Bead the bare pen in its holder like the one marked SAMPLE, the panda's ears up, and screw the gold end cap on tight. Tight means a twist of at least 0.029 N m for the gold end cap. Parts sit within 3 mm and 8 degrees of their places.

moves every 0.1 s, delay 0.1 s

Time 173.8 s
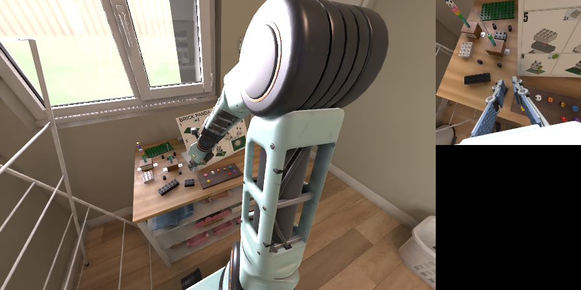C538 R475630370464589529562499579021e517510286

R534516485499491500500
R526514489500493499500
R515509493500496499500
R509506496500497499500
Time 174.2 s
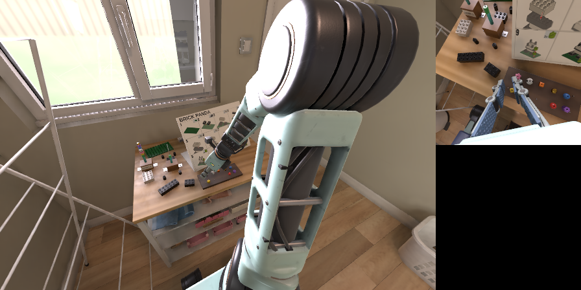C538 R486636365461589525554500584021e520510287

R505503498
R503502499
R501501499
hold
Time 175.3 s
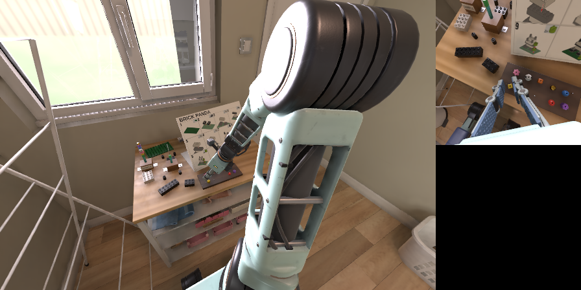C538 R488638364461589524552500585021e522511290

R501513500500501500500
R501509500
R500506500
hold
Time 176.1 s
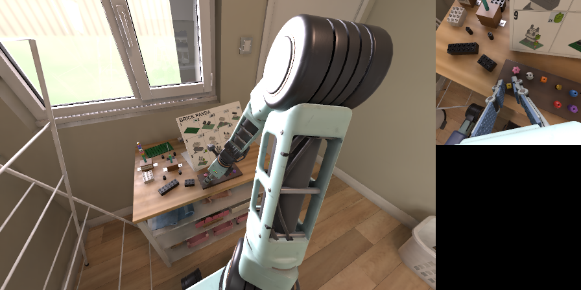C538 R488644364462589524553500585021e524513294

hold
hold
hold
R500500500500500500496
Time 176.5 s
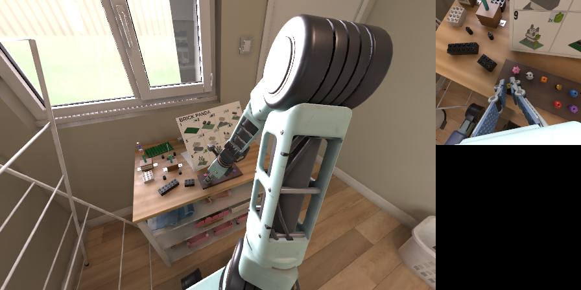C538 R488644364462589524553500585012e524513294

hold
hold
R500492500
R499483501
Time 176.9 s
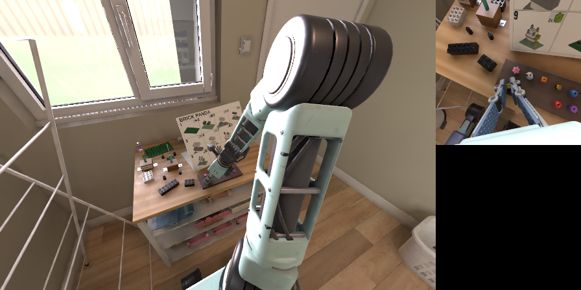C538 R488644364462589524553500585012e524513293

R494474503500501500500
R486469507500502500500
R475467513500503500500
R467469518500504500500
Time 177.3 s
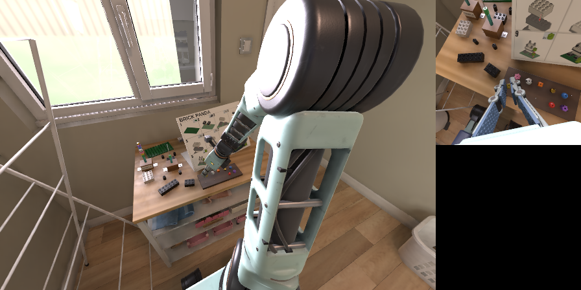C538 R484632367463589525555499583012e519510286

R463469521500505500500
R462469521500506501500
R462469520500506501500
R462470520500506501500
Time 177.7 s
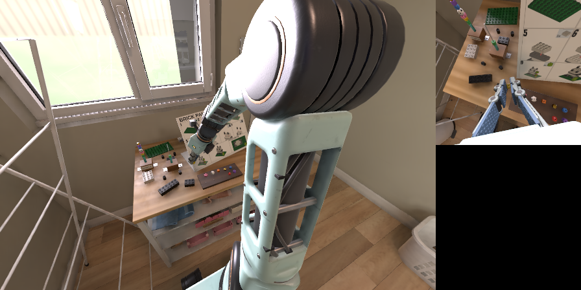C538 R469619376465589528561500579012e515510285

R462471521500505501500
R461473522500505501500
R460477522500505501500
R460482521501506500500
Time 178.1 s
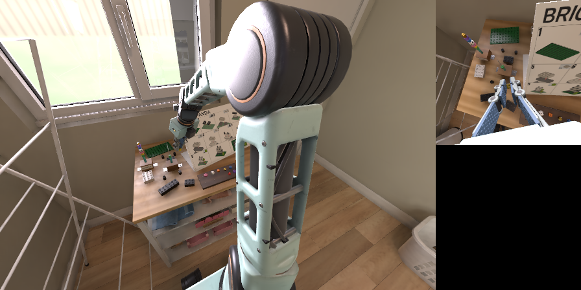C538 R452606386467589530567500574012e512511290

R467490518501505500500
R474495514501504501500
R484499509
R490500505500501501500
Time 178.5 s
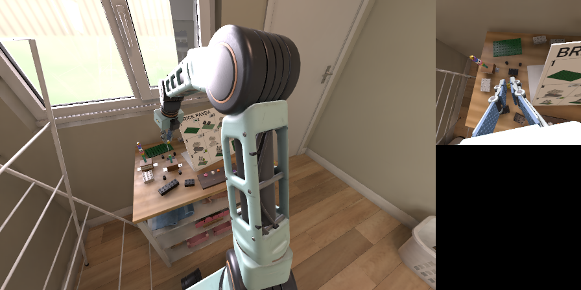C538 R439602393469589533572499569012e506515299

R495500503500501500500
R497500502
hold
hold
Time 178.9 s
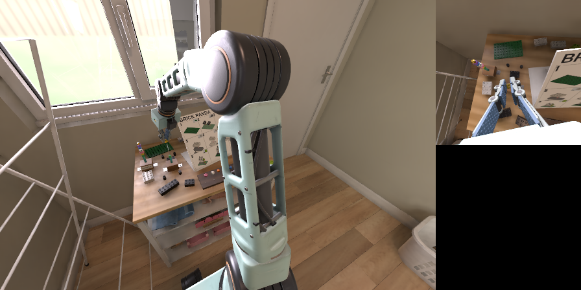C538 R437602394469589533573499569012e505515300

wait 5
R501505500
R501509500
R501510500
R500507500
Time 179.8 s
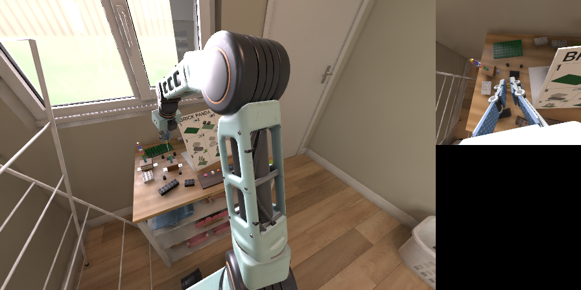C538 R438605394469589533573499569012e505516301

R500505500
R500505500
hold
hold
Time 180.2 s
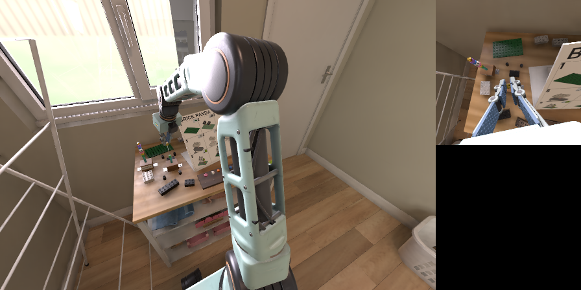C538 R438607394469589533573499569012e505516302

hold
hold
hold
R500508500
R500517500
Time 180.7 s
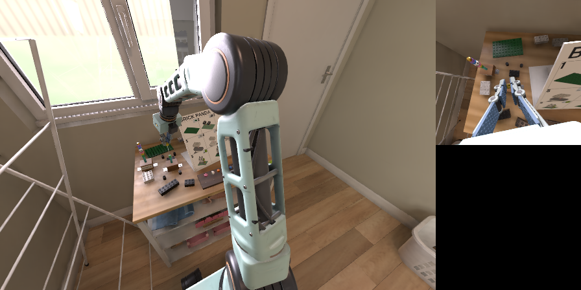C538 R438607394469589533573499569012e505516302

R499526500
R499530499
R500526500
R500519500
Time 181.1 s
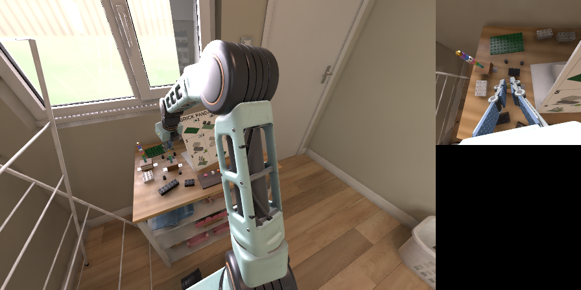C538 R437619394469589533572499569012e504518305

R500512500
R500507500500500500513
hold
hold
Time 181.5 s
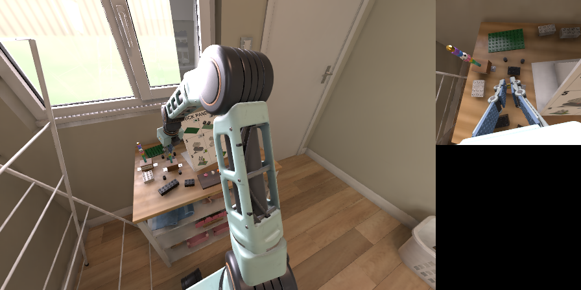C538 R437623394469589533572499569017e503519307

hold
hold
hold
R504496495
R509490490
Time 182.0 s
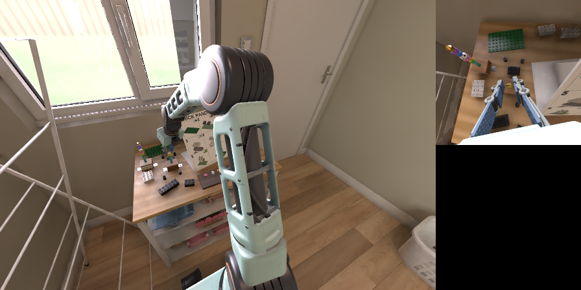C538 R438623394469589533572499569025e503519307

R515484485
R520484481500499500505
R526493478500496500500
R532506476500492500500
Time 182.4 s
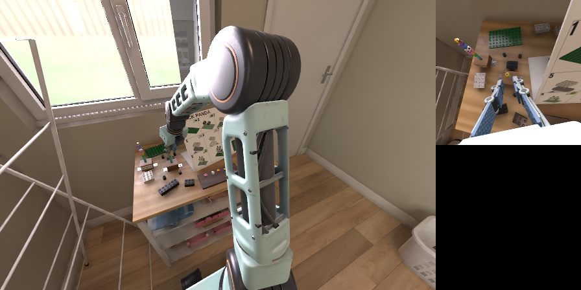C538 R446617386468589533571499571030e509513297

R537517477500488501500
R539521479500486501500
R542523485500489500500
R543524490500493500500
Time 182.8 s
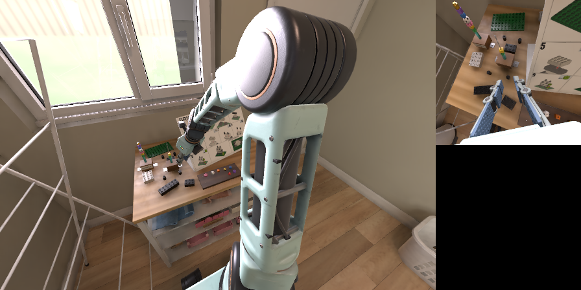C538 R460624377462588528559500581030e515512292

R544524495
R542522499
R533517501
R523512501
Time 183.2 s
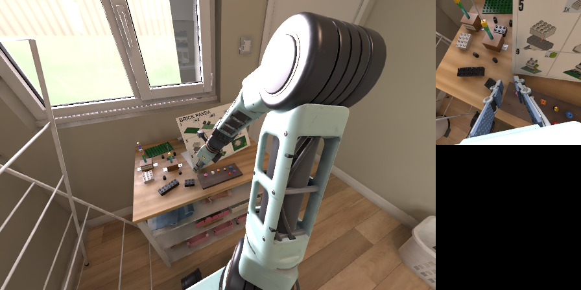C538 R478634374461588526556500583030e523513294

R514507501
R509504501
R505502501
hold
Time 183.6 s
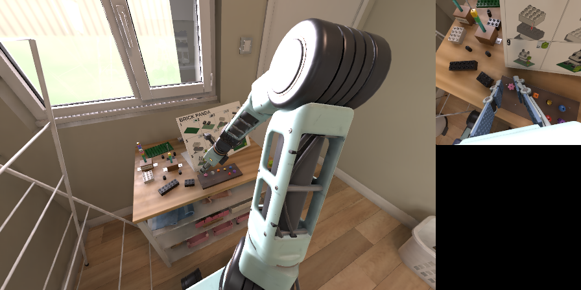C538 R484637375461588526556500583030e527514296

hold
R500500500
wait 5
R500506500
R500512500
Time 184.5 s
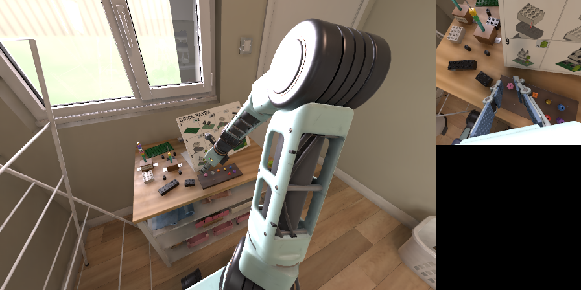C538 R485637375461589526556500583030e527514296

R500515500
R500513500
R500510499
R500506499
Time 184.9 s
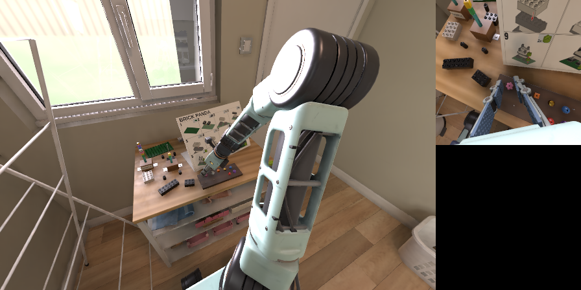C538 R485642375461589526556500583030e529516300

hold
hold
R500500500500501500486
hold
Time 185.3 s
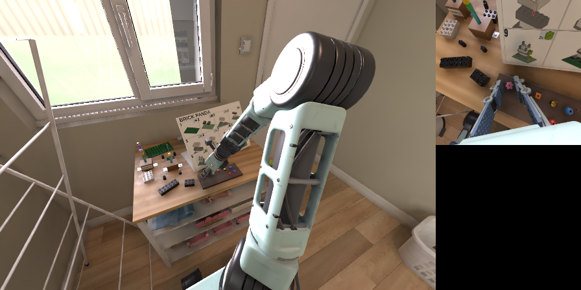C538 R485644375461589526556500583030e530516301

hold
hold
hold
R500500500500499500495
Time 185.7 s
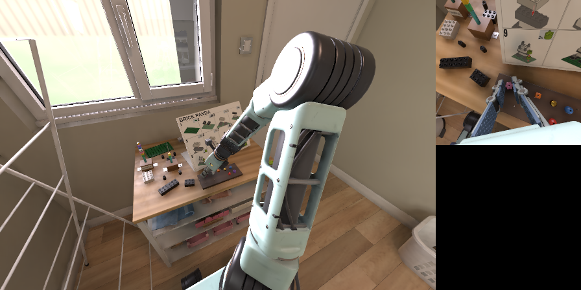C538 R485644375462589526556500583020e530516301

hold
hold
R500492500
R499482501
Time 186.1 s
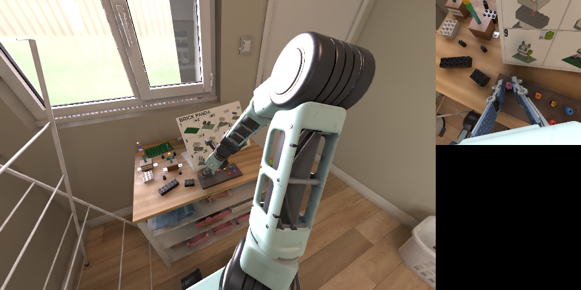C538 R485644374461589526556500583020e529516300

R493471503500501500500
R484466506500503500500
R474463510500504500500
R466464512500504500500
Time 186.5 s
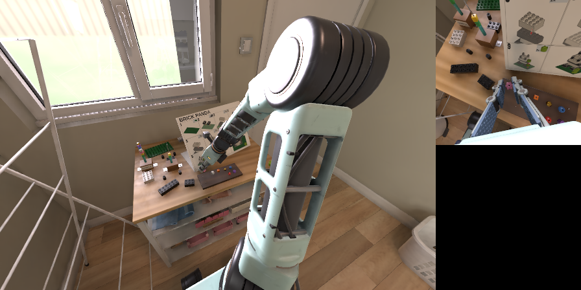C538 R480631377462589527558500581020e522512292

R462463514500505500500
R461464514500506500500
R461465515500506500500
R460465515500505501500
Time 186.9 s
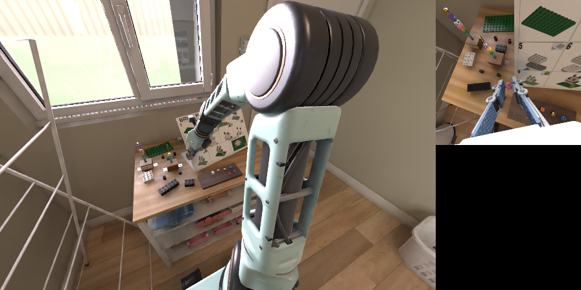C538 R466617382465589530563499577020e517511290

R458470516500505501500
R457476516500506501500
R462485514501505501500
R469491511501504501500
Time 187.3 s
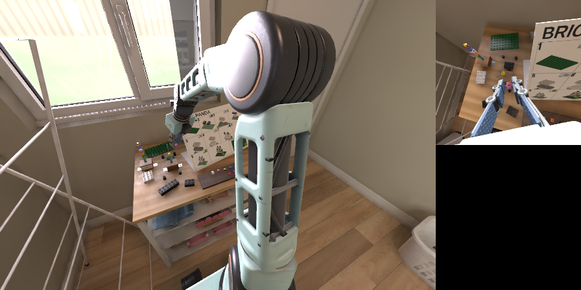C538 R446603390467589532570500571020e510513296

R479497508
R487500505500502500500
R494500502
R497500501
